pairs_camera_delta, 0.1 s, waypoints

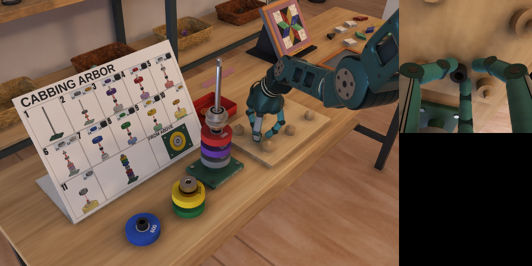R 174 2 1082, 0 79 62, 56 51 -65, 24, tips 0 -21 152, 16 9 151, -19 11 151. Base. Camera 694, 0 -79 -61

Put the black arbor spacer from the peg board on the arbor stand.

position x=+0 y=+0 z=+0 rotation rx=-0.4 ry=+0.0 rz=+0.0 grip=-22 thumb thumb_x=+0 thumb_y=+9 thumb_z=-3 index index_x=-9 index_y=-5 index_z=-3 middle middle_x=+10 middle_y=-6 middle_z=-4 | base forward=+0 left=+0 turn_left=-0.1
